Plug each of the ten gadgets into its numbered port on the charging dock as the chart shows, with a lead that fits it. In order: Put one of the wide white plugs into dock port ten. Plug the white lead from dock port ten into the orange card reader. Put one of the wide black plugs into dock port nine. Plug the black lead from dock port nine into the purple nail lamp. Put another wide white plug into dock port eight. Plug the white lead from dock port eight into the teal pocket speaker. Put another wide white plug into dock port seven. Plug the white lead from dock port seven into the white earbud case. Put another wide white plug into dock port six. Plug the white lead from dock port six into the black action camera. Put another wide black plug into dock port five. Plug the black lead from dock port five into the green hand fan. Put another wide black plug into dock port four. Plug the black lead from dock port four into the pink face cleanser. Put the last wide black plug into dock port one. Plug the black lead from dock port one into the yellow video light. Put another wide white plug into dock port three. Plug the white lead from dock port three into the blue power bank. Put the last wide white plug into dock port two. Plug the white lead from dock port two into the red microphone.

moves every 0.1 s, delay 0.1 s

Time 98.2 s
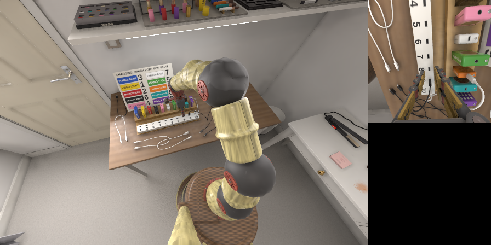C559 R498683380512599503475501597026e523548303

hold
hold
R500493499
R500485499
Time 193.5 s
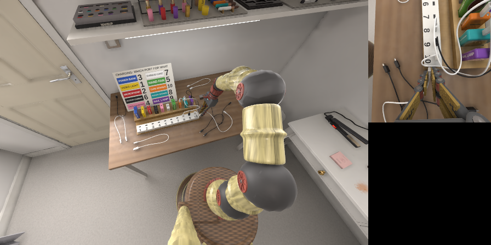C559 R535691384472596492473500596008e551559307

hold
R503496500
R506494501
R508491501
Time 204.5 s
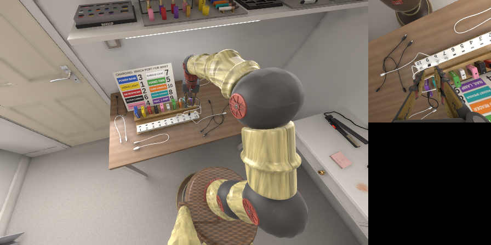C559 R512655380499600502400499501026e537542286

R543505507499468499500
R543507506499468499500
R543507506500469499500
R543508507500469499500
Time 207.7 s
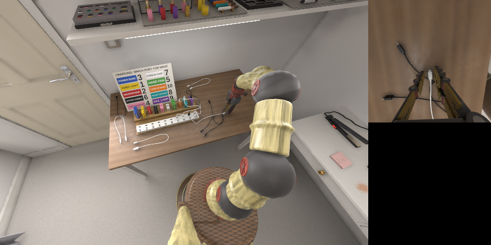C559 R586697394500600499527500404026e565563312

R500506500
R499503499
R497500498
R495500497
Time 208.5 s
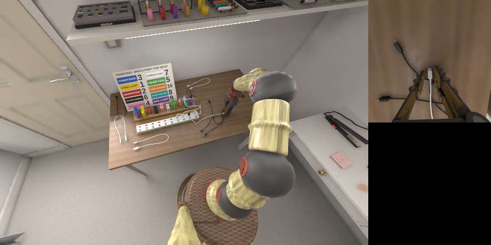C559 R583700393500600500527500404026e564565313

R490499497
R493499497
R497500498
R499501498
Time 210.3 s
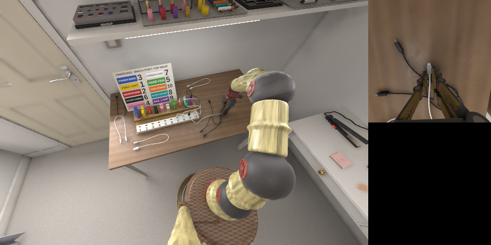C559 R579700392500600500528500404011e562564312

R500495499500501500500
R499492499500502500500
R497487499500507500500
R495483498500514500500
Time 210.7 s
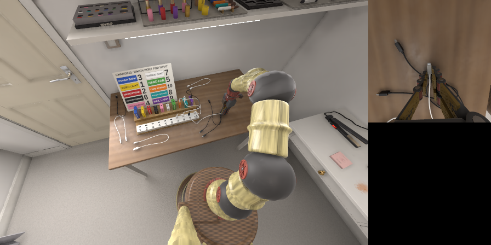C559 R579699392500600500526500403011e562563312

R492482498500523500500
R489484497500530500500
R487487497499534500500
R485487496499536500500
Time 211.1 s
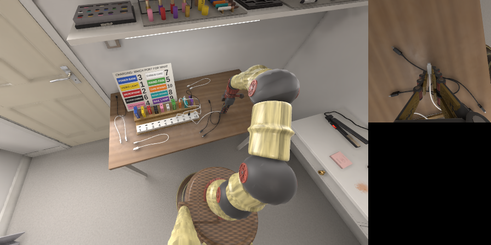C559 R576692392500600501495501400011e560559309

R484487496500537500500
R484485497501537500500
R483483496500536500500
R482483496500536501500
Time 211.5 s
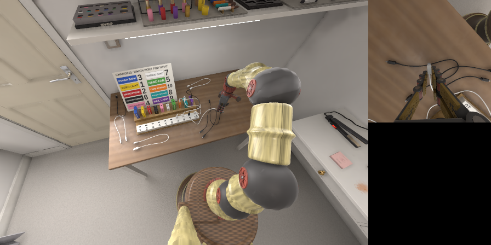C559 R569687391500600501445501417011e557556306

R482482496501536501500
R483481496502536502500
R482480496504535502500
R483480496506534502500
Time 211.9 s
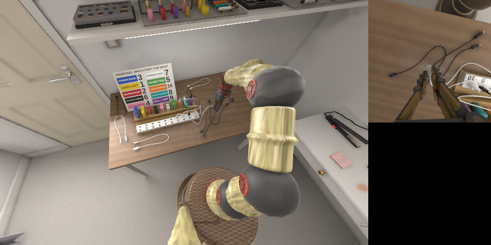C559 R561680389499600502410500456011e553552301

R484480496508532502500
R484481497510531501500
R485481498511531500500
R485482498512530499500
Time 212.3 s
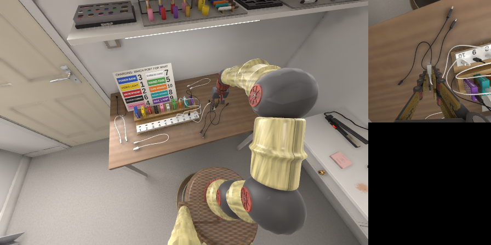C559 R554672388501599514400501503011e550546291

R486484497513529497500
R486486497513528495500
R487487497512528494500
R488490497511528493500
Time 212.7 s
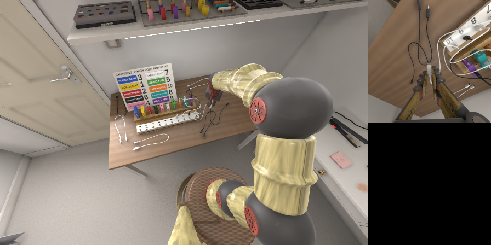C559 R548666388514595529410500544011e545543280

R489494498511528492500
R489498498510528490500
R489505497509528489500
R490513496507528489500
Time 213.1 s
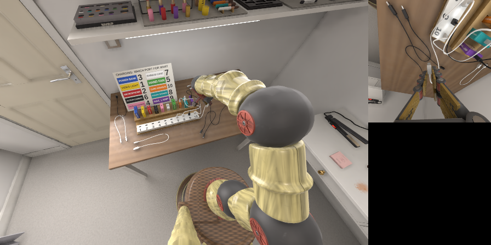C559 R542664387538587532435500576011e539547280

R491526495505525491500
R491536496504520493500
R493541496502513496500
R495539496501507499500
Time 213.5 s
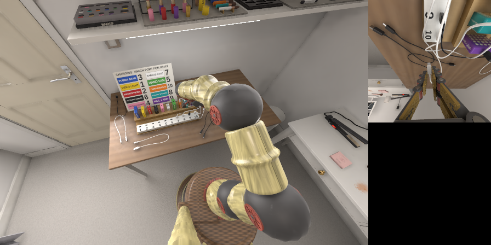C559 R538674386559578521467501594011e529557293

R498533496501503500500
R499525497
R499516499
R500509499
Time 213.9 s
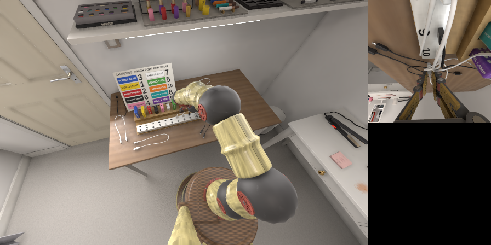C559 R536689385562576517473500596011e525566300

R501503499
hold
hold
hold
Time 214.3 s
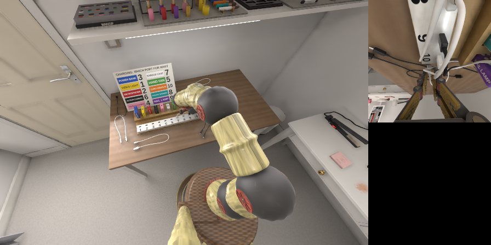C559 R536692385562577517473500596011e524567302

hold
R501499499
hold
R501500499
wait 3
R499498499500500500509
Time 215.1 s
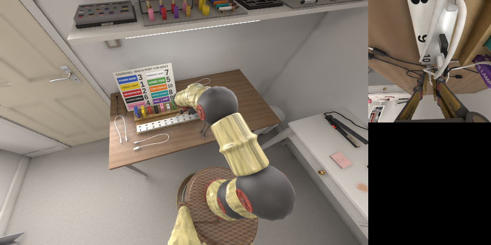C559 R536692385562577517473500596011e524567302

R497497498
R494496497
R493496497500500501500
R494496498499500505500
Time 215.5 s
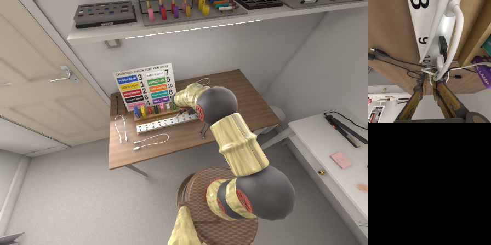C559 R535691384562577517473500596011e523567301

R497496498497500509500
R500496498496500514500
R501496499495500518500
R501496499494500519500
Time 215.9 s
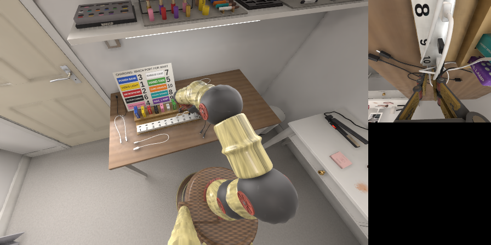C559 R533691384552584515473500596012e527564300

R501496499494501519500
R501497499495501520500
R501497499495500520500
R502496499495500520500
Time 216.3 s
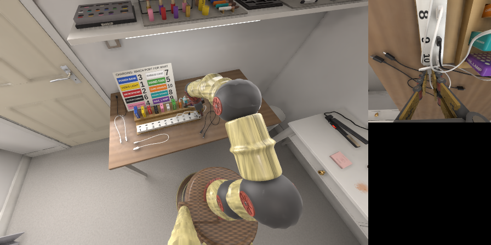C559 R533690384527596507473500596012e535558299

R502497499494500519500
R502498499494500520500
R501498499494500519500
R501498499496500516500
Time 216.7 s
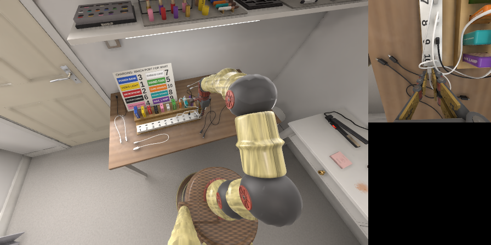C559 R533689384499600499473500596012e543557301

R500497499497500512500
R500497499
hold
R500498499500500501500
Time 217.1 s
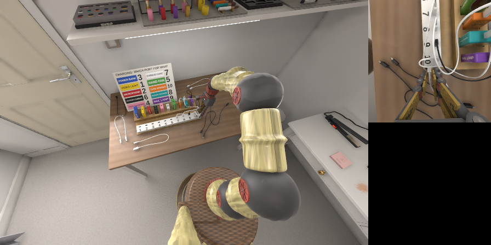C559 R533689384482598495473500596012e547558303

R500499499500500501490
hold
Re499510496
Re500510496
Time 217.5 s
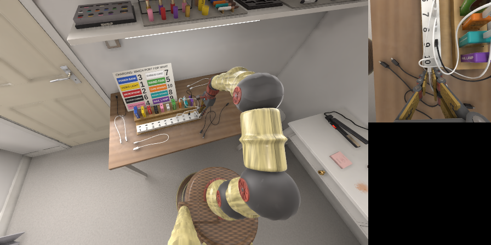C559 R533689384481598495473500596012e547558303

hold
hold
R501498499
R503497499
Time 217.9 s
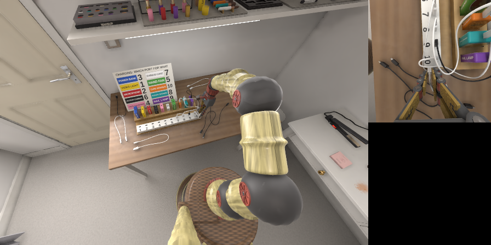C559 R533689384481598495473500596011e547560302

R506495500
R508491501
R509488502
R507488501
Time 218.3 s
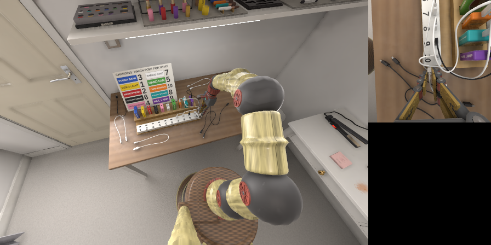C559 R535688384481598495473500596011e548559302

R504490500
R502494499
hold
hold
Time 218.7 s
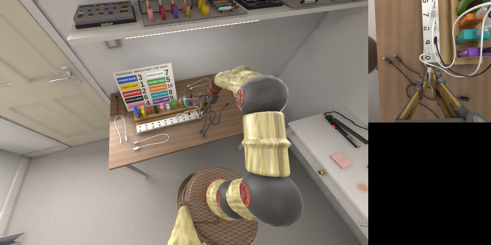C559 R537684385481598495473500596011e549558301

R501492495
R502484490
R503472480501499499500
R501464471500496499500
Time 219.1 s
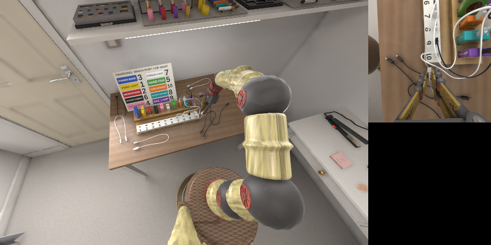C559 R537681383481598495473500596011e549556298

R494460465500491498500
R486461462500487497500
R477467464501483496500
R469474467501479495500
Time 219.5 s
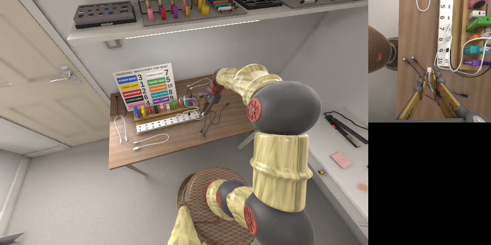C559 R535666370485599495462499593011e547547282

R461482475502476495500
R455487482503475495500
R452492491503475496500
R451495498504475496500
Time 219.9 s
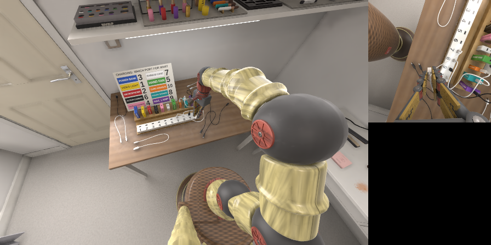C559 R519658360495600496434500575011e543542271

R452497507505475497500
R453499513506475498500
R455501519507475498500
R457503524508475498500
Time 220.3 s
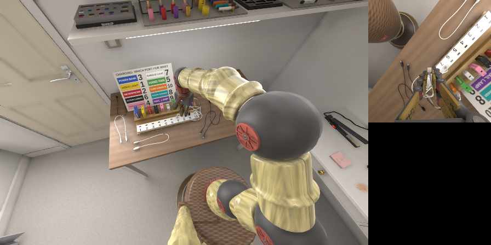C559 R498657362502600502411501547011e536543274

R461505530509476499500
R465506535510477500500
R469508538510477500500
R473510539510478501500
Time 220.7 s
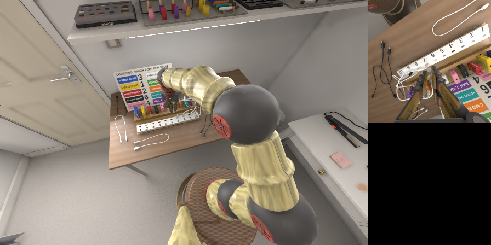C559 R482660374502599514401501513011e528547282

R479512539509480502500
R485512536508482502500
R491510530506487501500
R495509523505491501500
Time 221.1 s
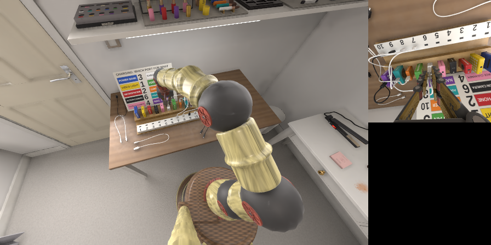C559 R472665390496597525401500484011e523553290

R497507516503495501500
R499505510
R500503506501499501500
R501501503
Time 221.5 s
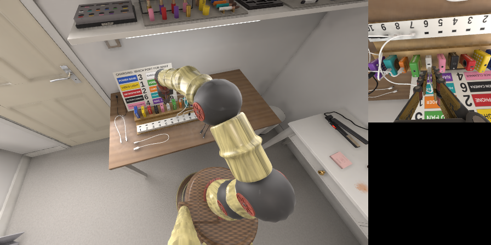C559 R469669397493596528403500475011e521556295

hold
hold
hold
hold
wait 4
